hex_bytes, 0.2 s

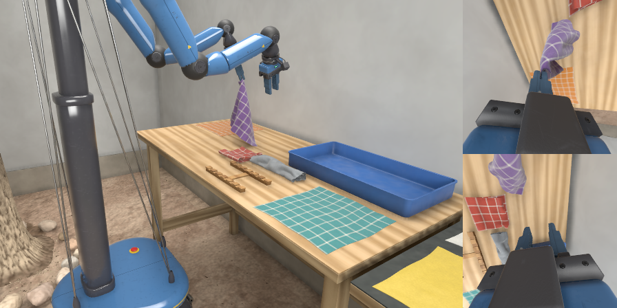R 173 199 1431, 13 92 36, 70 -34 63, 35. L 50 171 1585, 34 94 9, -94 34 -5, 2. Base. Camera 478, 0 32 95, 100 -1 0

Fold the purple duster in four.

8267688437DA830860A1380085275F88E7BF7DDFFF800800800
